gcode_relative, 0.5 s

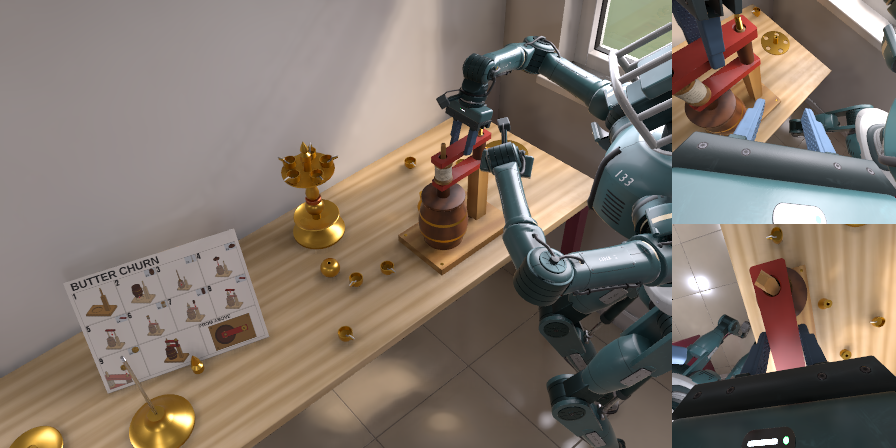R 452 -189 1090, 18 18 -97, 69 -72 0, 40. L 340 -77 1110, -15 -70 -70, -97 23 -2, 52. Base. Camera 490 1153 2141, 17 -70 -70, -99 -12 -11

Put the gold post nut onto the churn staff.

T1 G91 G1 X0.3 Y-0.4 Z3.3 A0.0 B0.0 C0.0 S57.8
